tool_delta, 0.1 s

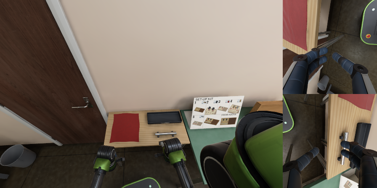R 150 862 247, -11 86 50, -18 -51 84, 50, tips 0 -34 145, 12 33 146, -12 33 146. L -193 908 198, -7 91 40, 14 41 -90, 10, tips 0 14 145, 12 -13 147, -12 -13 147. Base. Camera 1828, 0 75 66, 100 0 0

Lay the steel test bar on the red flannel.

R500499498500500500500t500500500i500500500m500500500 L500502498500500500500t500500500i500501499m500501499 B510497495
